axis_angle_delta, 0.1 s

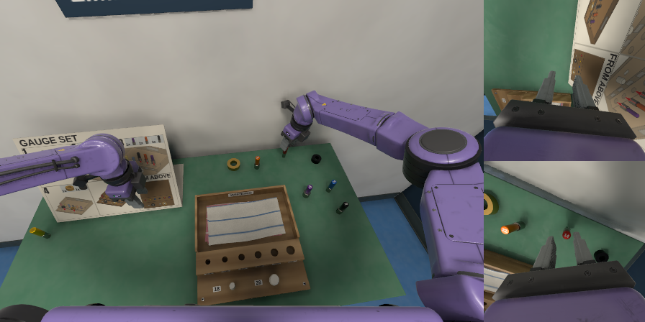R 656 -176 93, 14 12 -98, 65 -76 0, 36. L 400 301 147, 0 0 -100, 100 3 0, 36. Base. Head 0 54. Camera 124 0 711, 59 0 -81, 0 -100 0

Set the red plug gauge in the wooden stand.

right position: 0.4 0.1 -0.1; rotation: 0.58 -0.63 0.52 8.7
left position: 0.0 0.0 0.0
base: 0.0 0.0 0.0
